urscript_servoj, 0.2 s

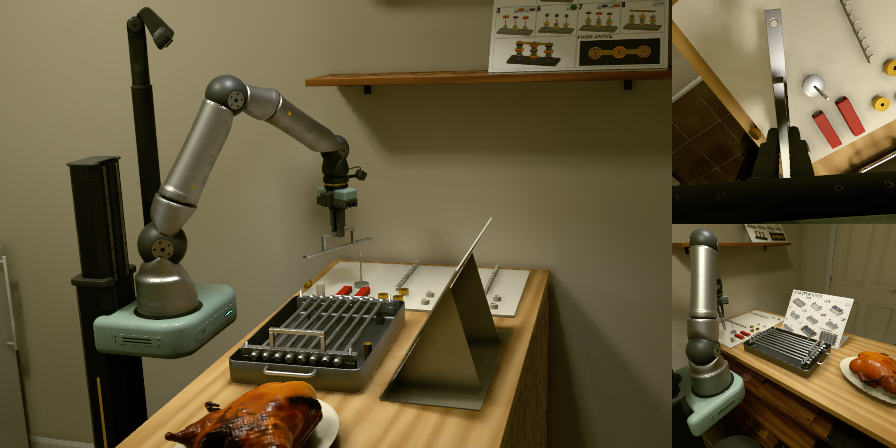R joints -29 22 26 103 -11 57 -2, 356 374 156, 0 0 -100, 88 -48 0, 9. Torso joints 496. Base. Camera 1052 -1711 690, -31 92 -23, 95 31 -4
servoj([-0.5128, 0.3918, 0.4463, 1.7993, -0.2003, 0.9950, -0.0306])
rq_move(234)
set_torso([0.496])
set_base([0.000, 0.000, 0.0000])

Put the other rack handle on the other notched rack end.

servoj([-0.4701, 0.3190, 0.4175, 1.8381, -0.1534, 1.0160, 0.0335])
rq_move(255)
